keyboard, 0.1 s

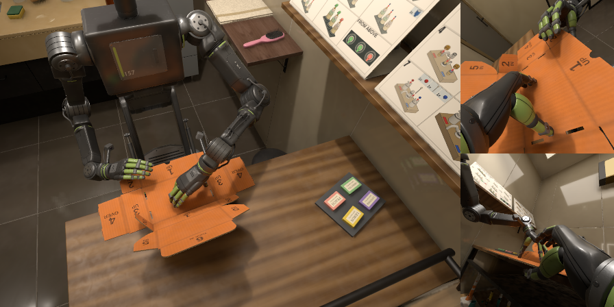R -270 882 568, 96 27 -4, 25 -93 -26, 70, tips 15 4 125, 21 89 125, 4 89 125, -13 90 122, -28 91 108. L -120 901 492, -2 100 -2, 88 3 47, 96, tips 15 17 121, 21 -106 124, 5 -108 123, -13 -110 120, -28 -106 101. Base. Camera 1734, 2 81 59, 100 -3 0

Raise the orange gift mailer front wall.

R> d2 r11 s4 i2 q3 j2 x1 L> index 0 0 -1 middle -1 0 0
